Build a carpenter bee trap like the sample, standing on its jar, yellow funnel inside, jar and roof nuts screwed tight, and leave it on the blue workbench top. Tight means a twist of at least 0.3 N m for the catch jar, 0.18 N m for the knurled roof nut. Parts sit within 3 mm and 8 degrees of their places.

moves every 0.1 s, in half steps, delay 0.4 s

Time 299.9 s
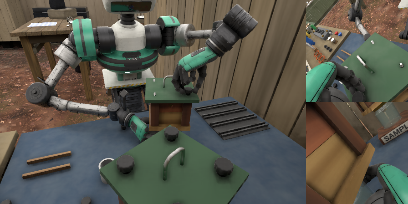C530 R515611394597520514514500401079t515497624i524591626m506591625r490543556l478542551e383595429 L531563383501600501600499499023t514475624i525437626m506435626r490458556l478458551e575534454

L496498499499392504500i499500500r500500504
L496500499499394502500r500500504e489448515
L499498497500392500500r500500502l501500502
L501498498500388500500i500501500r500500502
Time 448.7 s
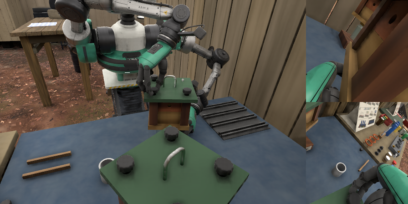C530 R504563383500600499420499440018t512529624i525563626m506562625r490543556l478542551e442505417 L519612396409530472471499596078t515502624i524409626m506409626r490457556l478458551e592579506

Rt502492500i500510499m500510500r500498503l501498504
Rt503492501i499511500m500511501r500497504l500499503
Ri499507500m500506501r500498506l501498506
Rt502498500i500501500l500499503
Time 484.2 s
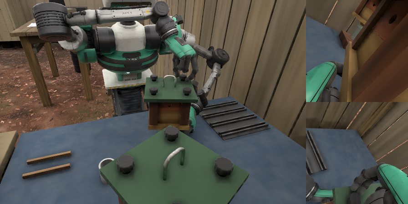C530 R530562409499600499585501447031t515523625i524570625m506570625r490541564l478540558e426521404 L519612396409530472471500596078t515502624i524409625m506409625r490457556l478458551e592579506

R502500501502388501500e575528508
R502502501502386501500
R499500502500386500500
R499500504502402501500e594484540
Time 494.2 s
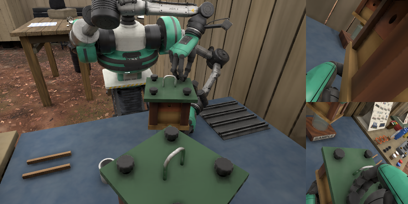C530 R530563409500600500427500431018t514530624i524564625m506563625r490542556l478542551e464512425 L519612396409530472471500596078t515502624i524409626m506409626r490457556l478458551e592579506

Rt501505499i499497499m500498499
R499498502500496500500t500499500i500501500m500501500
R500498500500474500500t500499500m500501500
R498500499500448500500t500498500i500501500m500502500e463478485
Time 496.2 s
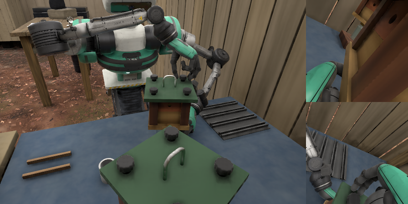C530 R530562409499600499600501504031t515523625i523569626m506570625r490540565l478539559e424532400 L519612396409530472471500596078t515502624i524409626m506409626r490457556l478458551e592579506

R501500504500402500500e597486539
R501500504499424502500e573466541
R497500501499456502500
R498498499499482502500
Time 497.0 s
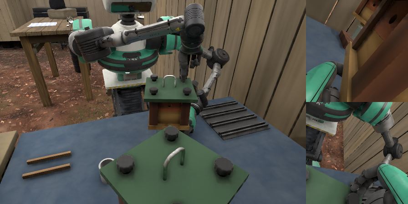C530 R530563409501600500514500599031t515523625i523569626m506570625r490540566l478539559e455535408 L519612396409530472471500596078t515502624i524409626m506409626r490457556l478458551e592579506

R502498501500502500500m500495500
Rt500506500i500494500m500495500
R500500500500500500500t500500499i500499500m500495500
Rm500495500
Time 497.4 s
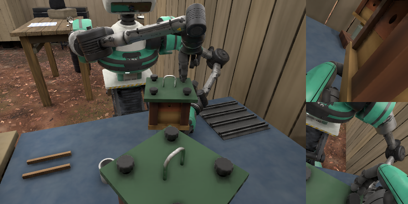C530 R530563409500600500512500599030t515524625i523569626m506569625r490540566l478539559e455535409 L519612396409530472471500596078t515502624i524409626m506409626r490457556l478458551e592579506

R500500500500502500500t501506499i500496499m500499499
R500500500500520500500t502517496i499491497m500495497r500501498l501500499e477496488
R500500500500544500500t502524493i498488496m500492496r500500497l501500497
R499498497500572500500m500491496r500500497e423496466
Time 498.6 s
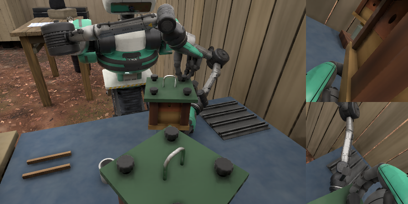C530 R531563408499600499586501551018t514530624i524563625m506562625r490540561l479539555e430529402 L519612396409530472471499596078t515502624i524409626m506409626r490457556l478458551e592579506

R501498503500606500500r499501499l500501499
R502498501500610500500e561424571
R501498503500612500500e576448563
R499498502499612502500t506529489i498484494r500502499l500501499e587482544
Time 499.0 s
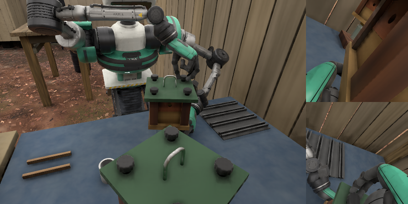C530 R530563409500600500597500477018t514530624i524563626m506562625r491541557l479540552e422512408 L519612396409530472471500596078t515502624i524409626m506409626r490457556l478458551e592579506

R499498502499612502500e595506530
R501498503499610502500e597534512
R501498504499610502500e597566493
R501500504501598503500e585580484
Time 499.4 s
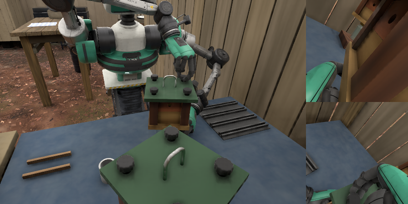C530 R530563409500600501552500415018t514530624i523563626m506562625r490541557l478541551e433497421 L519612396409530472471500596078t515502624i524409626m506409626r490457556l478458551e592579506

R499500504501574503500e565568490
R499500504501558503500
R499500504502552501500e542518520
R501498504502540501500e529500527
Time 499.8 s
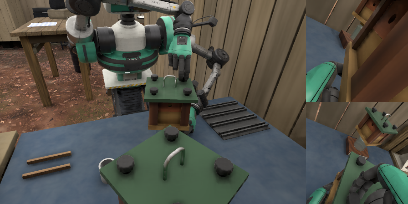C530 R530563409501600499474500403017t514530624i524563626m506562625r490543556l478542551e452503423 L519612396409530472471500596078t515502624i524409626m506409626r490457556l478458551e592579506

Rt508526491i497486495
Rt508522493i497488496m499490496
Rt509525491i497486495m499488495
R499498502t509527489i497485494m499487494
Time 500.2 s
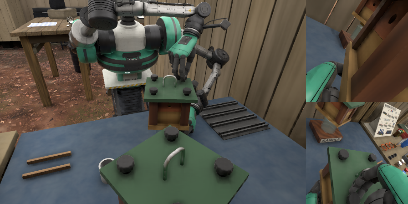C530 R530563409500600499433500426017t513530624i525562625m506562625r490543556l478542551e462512424 L519612396409530472471500596078t515502624i524409626m506409626r490457556l478458551e592579506

R499498502500502500500t504514496i498492498m500494497
Rt499500500i500499500m501500500
Rt499499500i500501500m501501500
R499500502t500498500i500501500m500501500
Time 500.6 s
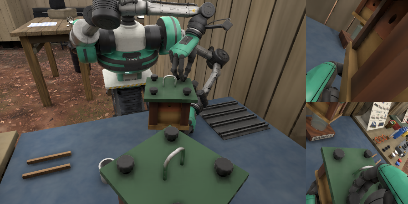C530 R530563409500600500427500432017t513530624i525563626m506562625r490543556l478542551e464512426 L519612396409530472471500596078t515502624i524409626m506409626r490457556l478458551e592579506

Rt500498500i500502500m500502500
Rt500497500i499502500m500502500
R500500500502488501500t501495500i499505499m500506500r500498504l500498503
R500500500500464500500t502496500i499505499m500506500r500499504
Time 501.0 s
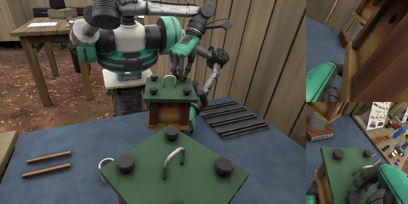C530 R530563409500600500427500432020t512529625i525565626m506564625r490543556l478542551e464512426 L519612396409530472471500596078t515502624i524409626m506409626r490457556l478458551e592579506

R498498499500438500500t502498500m500503500r500498507l501498506
R498498499500414500500i499500500l501500504e436490458
R499498497500400500500i500499500r500499505l501500502
R499498497500396500500r500500502l500500502
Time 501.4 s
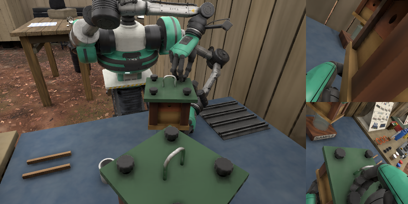C530 R530563409500600500431500427029t513524624i524569625m506569625r490542558l478541552e464512425 L519612396409530472471500596078t515502624i524409626m506409626r490457556l478458551e592579506

R500500500501396498500r500500502
R500500500501396498500l500500502
R501500498501396498500e417532457
R501500498501396498500
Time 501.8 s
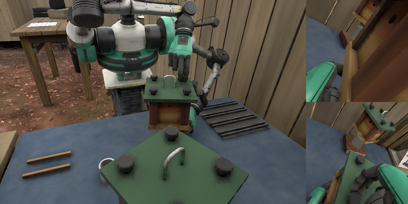C530 R530563409499600500489500401032t514523624i524570625m506570625r490540564l479540557e451510418 L519612396409530472471500596078t515502624i524409626m506409626r490457556l478458551e592579506

R500498500501396498500l500499501
R499500497501396498500
R499500497501396498500e472562476
R501500498500398500500l501500500
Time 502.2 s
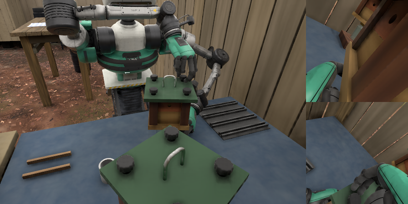C530 R531563409499600500562500422032t514523624i524570625m506570625r490540566l478540559e434515408 L519612396409530472471500596078t515502624i524409626m506409626r490457556l478458551e592579506

R503500499502396501500
R503502499502396501500
R500502500503406499500
R499500502503424499500e549516506
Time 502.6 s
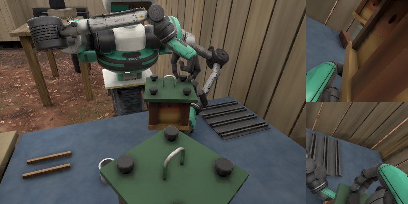C530 R530563409500600499599500487032t514523624i524570625m506570625r490540566l478539560e423527402 L519612396409530472471500596078t515502624i524409626m506409626r490457556l478458551e592579506

R499500502500450500500
R500498500500476500500
hold
hold
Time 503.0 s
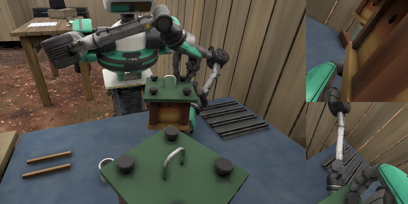C530 R531563409500600500584500555032t514523624i524570625m506570625r490540566l479539560e431539400 L519612396409530472471500596078t515502624i524409626m506409626r490457556l478458551e592579506

hold
Rt501505500i500496500m500495500
hold
Rt500505500i500496500m500495500
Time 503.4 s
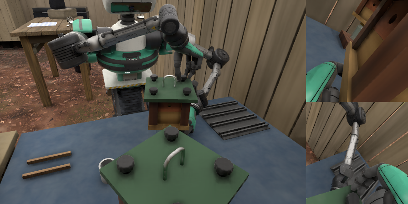C530 R531563409500600500573500568032t514523624i524570625m506570625r490540566l479539560e436539401 L519612396409530472471500596078t515502624i524409626m506409626r490457556l478458551e592579506

Rt500499500i500496500m500495500
Rt500499500i500496500m500495500
R500500500500506500500i500496500m500495500
R500500500500524500500i499500500m500494500
R498500499500544500500t501512497i499496499m500496498r500500499l500500499e460482495
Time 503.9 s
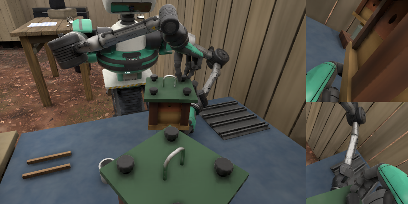C530 R531563409500600500573500568023t515527625i524566625m506565625r490540566l479539560e436539401 L519612396409530472471500596078t515502624i524409626m506409626r490457556l478458551e592579506

R498500499500554500500t502523493i498491497m500492495r500500497l500500497
R498498499500556500500t504530489i498487495m499488493
R499498502500556500500t505527490i498487495r500500497l501500497
R499498502500556500500t508527491i498486496m499486494r500500497l501501497
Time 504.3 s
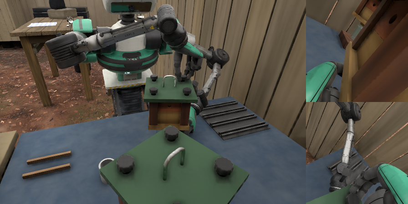C530 R531563409500600500581500559021t515525625i524563625m506560626r490540566l479539560e434539401 L519612396409530472471500596078t515502624i524409626m506409626r490457556l478458551e592579506

R500496500500558500500t510527491i498487496
R500496500500558500500r500500497l500500498e482454511
R499498502500556500500t512527490l500500498
R499498502500554500500r500501497l500500498
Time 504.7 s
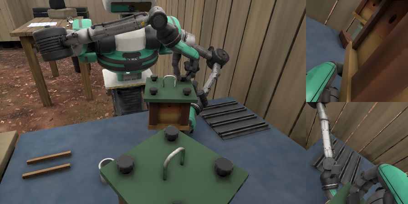C530 R531563409500600500598500521016t510529623i524562625m505560625r490540562l479539556e426534400 L519612396409530472471500596078t515502624i524409626m506409626r490457556l478458551e592579506

R499498502500542500500
R499498502498528499500t514527490l500501499
R499498502500522500500t515527490i496487495r499501499l500501499
R500500500500496500500 L500500500500500500500
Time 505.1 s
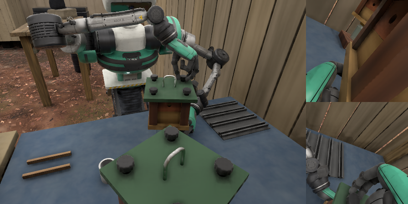C530 R531563408500600500598500480015t509530623i525561625m505560625r490540559l479540553e423525402 L519612396409530472471500596078t515502624i524409626m506409626r490457556l478458551e592579506

Rt517527490m500486493r500501499l500501499
hold
hold
hold
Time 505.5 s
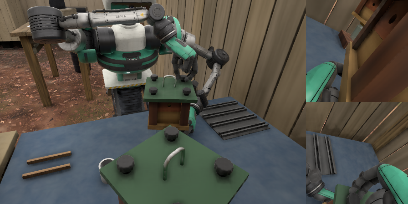C530 R530563408500600500593500462015t508530623i524561625m505560625r490541557l478541552e423521404 L519612396409530473471500596078t515502624i524409626m506409626r490457556l478458551e592579506

R499498502500488500500t512520494i498490497m499491496r500501500 Lt502474500i499513500m499513499
R499498502500476500500t504506499i499497499m500497499r500501500 Lt501493501i500504500m500504500
R500500500500474500500t499499500i500501500m500501500r500499500 Lt500501500i500499500m500499500
R500500500500480500500t499499500i500501500m501502500r500499500 Lt500501500i500498500m500498500
R499500502500488500500t499499500i500501500m500502500 Lt500501500i500498500m500498500
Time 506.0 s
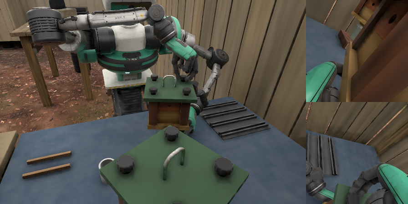C530 R531563408500600500595500468016t510530624i524561625m506560625r490542556l478542551e423522403 L518612396408530473472500596078t515502624i524409626m506409626r490457556l478458551e592580506

Rt500498500i500502500m500503500 L499498502t500501500i500498500m500498500
Rt501495500i500506500m500508500r500500502l500499501 Lt500505500i500493500m500493500r500501502l500501501
Rt503490500i500511500m500514500r500500504l500499504 Lt500508499i500491500m500487500r500501504l500502504
Rt504493500i500508500m500510500r500499503l500499503 Lt500505499i500493500r500502507l501503504
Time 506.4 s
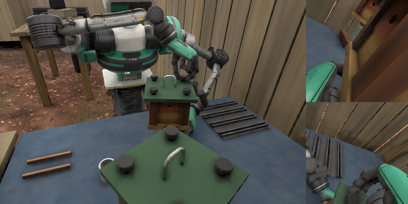C530 R531563408500600500599500485020t510527624i524563625m506561625r491542556l478542551e423526402 L519612396409530473471500596083t515505624i524408626m506407626r490457556l478458551e592579506

Rt503497500r500499506l501499505 Li500495499l501501505
Rt502500500l500500503 Lr500500502
Rr499500504l500500503 Li500497499r500500502l500500503
Lr500500502
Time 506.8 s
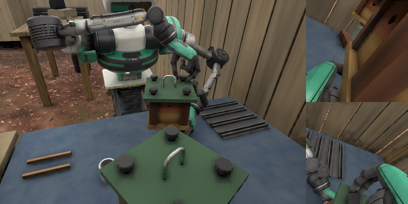C530 R530563408500600500599500487033t511522624i524570626m506570625r491542558l478541552e422527402 L519612396409530473471500596096t515511623i524400626m506400626r490458558l478459552e592579506

Rt501501500r500500502l500500502 Lr500501503l500500502
Lr500500502
hold
R500484500l501499501 L513500504
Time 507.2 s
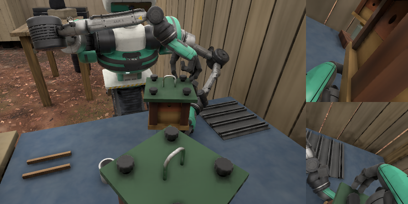C530 R530563408500600500599500487040t514519624i524574625m506575625r490541564l478540557e422527402 L519612396409530473471500596096t515512623i524395624m506394626r490459563l479461558e592579506

R500458500e502478507 L536500512
R485442499 L558500522
R458440499 L573498527
R429448493497502501500 L581492529
R406462490496504501500 L583478528
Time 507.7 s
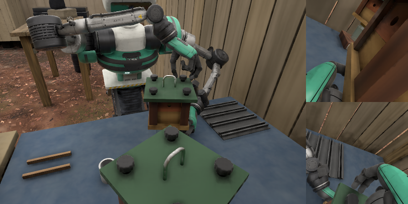C530 R530561408500600500599500487040t515519624i524574625m506575625r490541566l478539559e423526402 L521612396409530473471499596096t515512623i524394624m506394626r490460566l479461559e592580507

R396472488496504501500e407498513 L576464530500504494500
R394476490497504501500e405502519 L565450532501510485500e513450532
R394480490497504503500e408510522 L547438535501518473500e518432521
R392484489497504503500e411518527 L528434535502528463500e521420511
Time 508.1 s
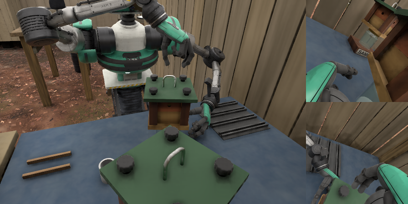C530 R520549407500600498599500485040t515519624i524574625m506575625r490540566l479539560e416522403 L537611402409530472471499596096t515512623i524394624m506394626r490460566l479461559e590580518

R392488489497504503500e411520533 L512430534503534454500e517430499
R391494487497504503500e413524540 L507428536503534453500
R390498488497504503500e415530545 L508428539504532451500
R392502489497504503500e418536550 L510428539504532451500
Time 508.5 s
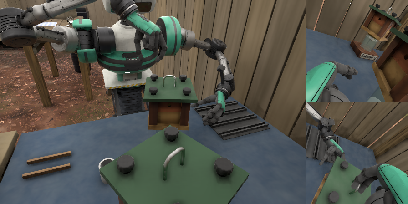C530 R498544405500600495598499482040t515519624i524574625m506575625r490540566l479539560e396523407 L550601409412544480480503598096t515512623i524394624m506393626r490460566l479461559e593569525

R394508490497502503500e421534560 L509430541499534451500
R392516489497502503500 L509432541495534452500
R393520487497504503500 L509432541489532452500
R394524488497504503500 L508432540484532453500
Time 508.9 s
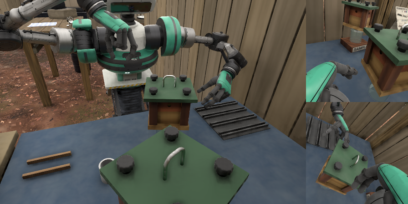C530 R474543402499600492598499479040t515519624i524574625m506575625r490540566l479539560e377529416 L553587417430572501505504600096t515512623i524394624m506393626r490460566l479461559e595559525

R398524489497504501500 L507434542482532454500
R400526490497504501500 L508434545481532456500
R414522492497504503500 L509436543480532458500
R435518493 L508440540480532458500
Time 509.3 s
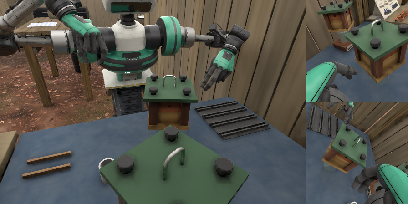C530 R451546400498599489597500477040t515519624i524574625m506575625r490540566l479539560e360537430 L556573426461592508529504596096t515512623i524394624m506393626r490460566l479461559e596556524

R460510495 L507448536485528463500
R482504498 L506460527489520471500
L504474518493512483500
L502488507496506492500
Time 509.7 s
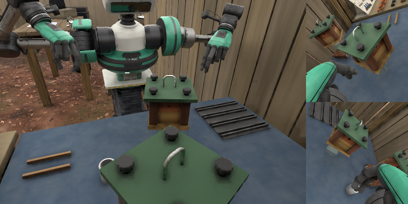C530 R432551398497599487597500474040t515519624i524574625m506575625r490540566l479539560e351545448 L559560435493600499552505585096t515512623i524394624m506393626r490460566l479461559e596556524

hold
L500500500
hold
R500500500
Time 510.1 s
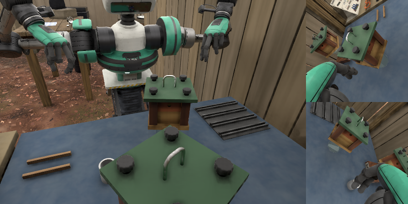C530 R428552398496599487597500474040t515519624i524574625m506575625r490540566l479539560e349547452 L561553440510599491563501577096t515512623i524394624m506393626r490460566l479461559e596555524

hold
R501500498
hold
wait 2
R500500500498500499500
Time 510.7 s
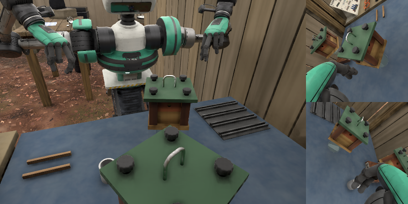C530 R428552398496599487597500474040t515519624i524574625m506575625r490540566l479539560e349547452 L561553440510599491564501577096t515512623i524394624m506393626r490460566l479461559e596555524

hold
hold
hold
hold
R500498500
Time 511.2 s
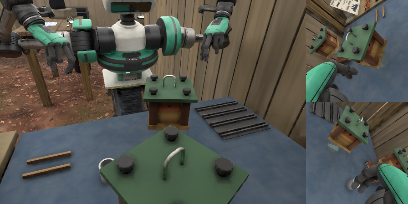C530 R428553397496599487597500474040t515519624i524574625m506575625r490540566l479539560e349547452 L561553440510599491564501577096t515512623i524394624m506393626r490460566l479461559e596555524

hold
hold
hold
hold
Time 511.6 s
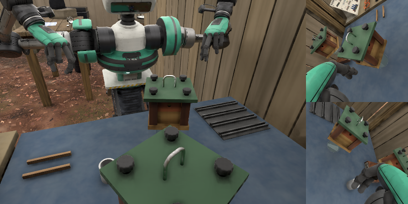C530 R428553397496599487597500474040t515519624i524574625m506575625r490540566l479539560e349547452 L561553440510599491564501577096t515512623i524394624m506393626r490460566l479461559e596555524

hold
hold
hold
hold
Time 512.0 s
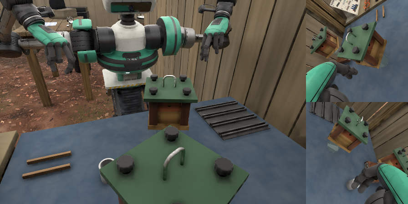C530 R428552397496599486597500474040t515519624i524574625m506575625r490540566l479539560e349547452 L561553440510599491564501577096t515512623i524394624m506393626r490460566l479461559e596555524

done
